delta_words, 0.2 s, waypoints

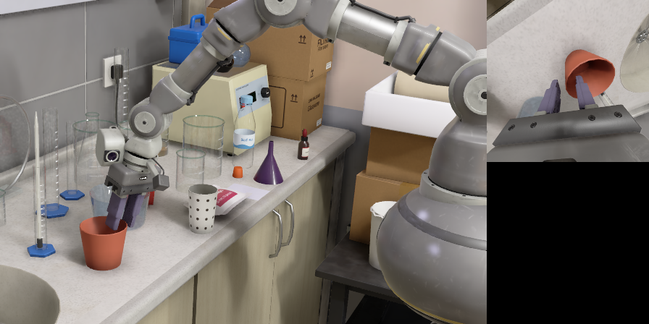R -205 615 1383, -25 97 3, -64 -15 -75, 32. Camera 695, 2 33 94, 100 -6 0

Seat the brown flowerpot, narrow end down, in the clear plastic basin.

R right 0 tipaway 0 close 32
